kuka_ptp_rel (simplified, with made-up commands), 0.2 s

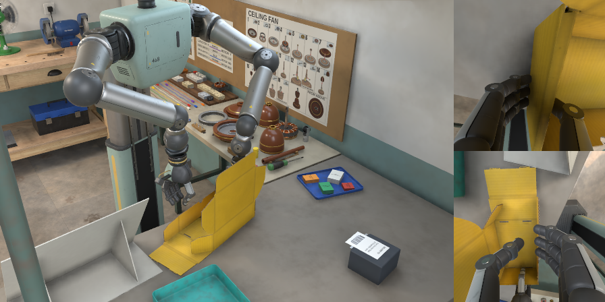R joints 92 51 -121 117 -62 -12 -30, 418 -261 963, 0 2 -100, -100 -4 0, 17, tips 0 -18 144, 23 16 146, 0 16 146, -23 16 147. L joints 73 9 -121 81 -47 -9 -108, 455 -5 826, -1 -14 -99, 0 -99 14, 4, tips 0 17 143, 23 -5 145, 0 -5 145, -23 -5 145. Torso joints 902. Base. Camera 1297 -1147 1834, -53 69 -48, 79 61 0

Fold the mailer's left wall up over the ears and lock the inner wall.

R: PTP_REL {A1 -0.93, A2 -1.99, A3 0.48, A4 3.01, A5 2.25, A6 -4.86, A7 -4.17}
R: GRIP(16.7)
L: PTP_REL {A1 0.70, A2 1.90, A3 -0.70, A4 0.57, A5 1.09, A6 0.93, A7 -2.66}
L: GRIP(0.0)
